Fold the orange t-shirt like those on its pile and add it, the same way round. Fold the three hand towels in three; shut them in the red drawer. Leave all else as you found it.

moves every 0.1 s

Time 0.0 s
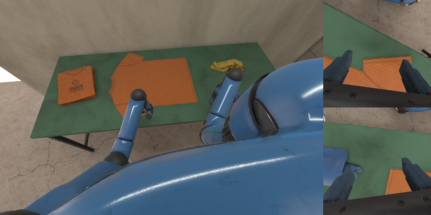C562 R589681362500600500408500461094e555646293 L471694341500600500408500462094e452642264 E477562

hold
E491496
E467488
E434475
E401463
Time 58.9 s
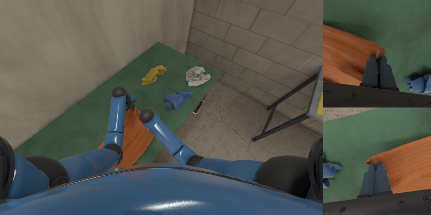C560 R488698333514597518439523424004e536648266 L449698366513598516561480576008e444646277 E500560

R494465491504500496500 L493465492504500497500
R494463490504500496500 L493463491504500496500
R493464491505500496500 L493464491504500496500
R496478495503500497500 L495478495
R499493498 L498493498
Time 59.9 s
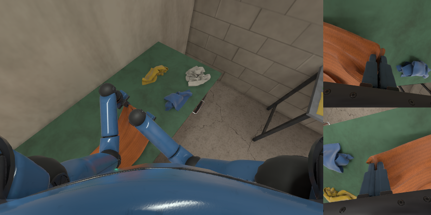C560 R485681328520595525441532426004e533647265 L445681362518596522560471575008e442648273 E500560

hold
hold
hold
hold
hold
hold
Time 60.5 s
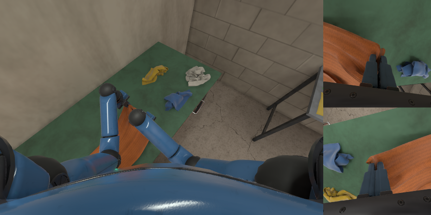C560 R485681328520595525441532426004e533647265 L445681362518596522560471575008e442648273 E500560

hold
hold
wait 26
B499501500
B496503499
B491507499
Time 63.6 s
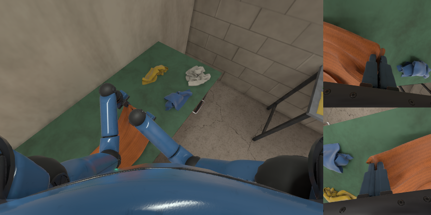C560 R485681328520595525441532426004e532647265 L445681362518596522560472575008e442647273 E500560

B486511500
B481515500
B476519500
B472522499
B469525499
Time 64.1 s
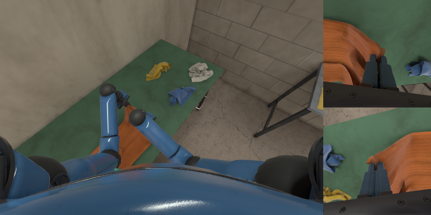C560 R485681328520595525441532426004e534647267 L445681362518596522560471575008e444648274 E500560

B466527499
B463530499
B461531499
B460532500
B460532500
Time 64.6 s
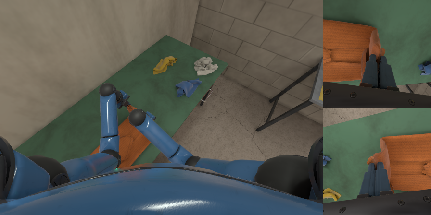C560 R485681329520595525441532426004e535647267 L445681362518596522560471575008e444648275 E500560

B460532499
B461531499
L501500501 B462530499
B464529499
B467526499
